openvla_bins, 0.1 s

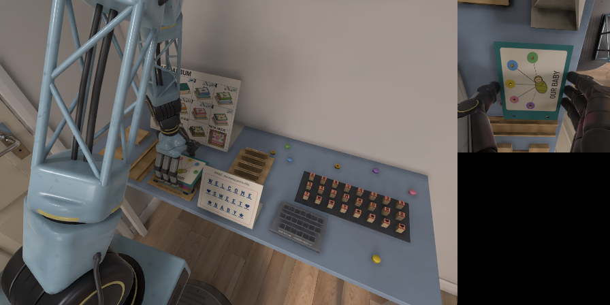R -181 52 885, 4 70 71, -43 66 -62, 126, tips 0 -79 176, 30 71 178, 0 71 178, -30 71 178. Base. Camera 1540, -4 -68 -73

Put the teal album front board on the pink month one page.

126 127 129 128 128 128 186 128 128 128 128 128 128 128 128 128 128 128 128 128 128 128
